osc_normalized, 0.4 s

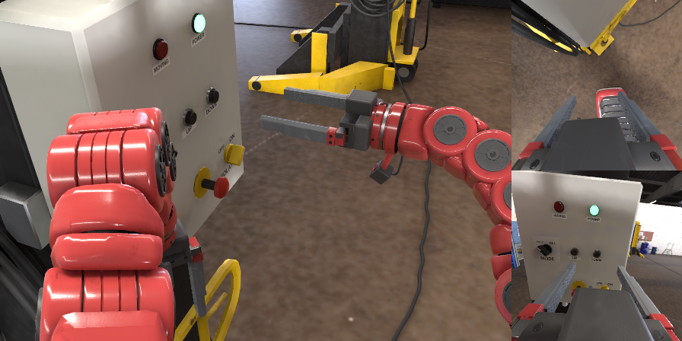R 814 -75 1319, 75 66 0, 66 -75 0, 80. L 655 169 1164, 0 0 -100, 0 -100 0, 80. Camera 200 231 1700, 75 -32 -58, -42 -91 -4

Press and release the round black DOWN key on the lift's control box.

[-0.008, -0.005, -0.005, 0.001, 0.000, -0.009, -0.99, 0.003, 0.003, 0.000, 0.000, 0.000, 0.001, -1.00]
